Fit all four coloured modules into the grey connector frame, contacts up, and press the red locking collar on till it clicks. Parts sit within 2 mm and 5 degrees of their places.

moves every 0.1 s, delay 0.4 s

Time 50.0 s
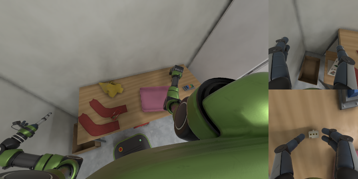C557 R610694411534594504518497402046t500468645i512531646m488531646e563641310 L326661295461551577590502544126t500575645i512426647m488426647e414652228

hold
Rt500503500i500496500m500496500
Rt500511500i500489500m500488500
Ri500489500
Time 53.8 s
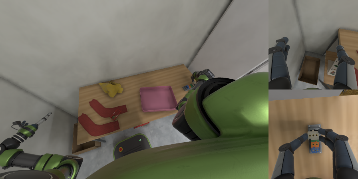C557 R657684390534594508531497405025t500479645i512521646m488520647e585635306 L326661295461551577590502544126t500575645i512426647m488426647e414652228

hold
R500500500
R500502500
R500504500
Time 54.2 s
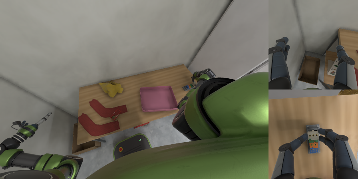C557 R657684390533594508531497405025t500479645i512521646m488520647e585635306 L326661295461551577590502544126t500575645i512426647m488426647e414652228

R500505499
R500505499
R500504499
hold
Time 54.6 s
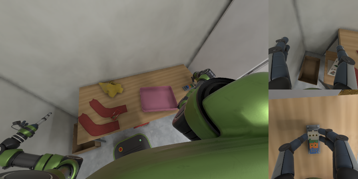C557 R657684390533594508531497405025t500479645i512521646m488520647e585635306 L326661295461551577590502544126t500575645i512426647m488426647e414652228

hold
hold
R499502499
R499505499
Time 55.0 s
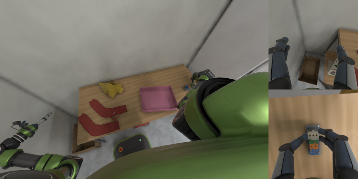C557 R657686390533594508531497405025t500479645i512521646m488520647e585635306 L326661295461551577590502544126t500575645i512426647m488426647e414652228

R499509498
R499510498
R499511498
R500511499
R500511499
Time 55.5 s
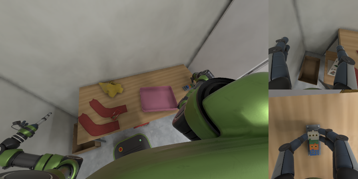C557 R657687390533594508531497405025t500479645i512521646m488520647e585635306 L326661295461551577590502544126t500575645i512426647m488426647e414652228

R500509499
R500506499
hold
hold
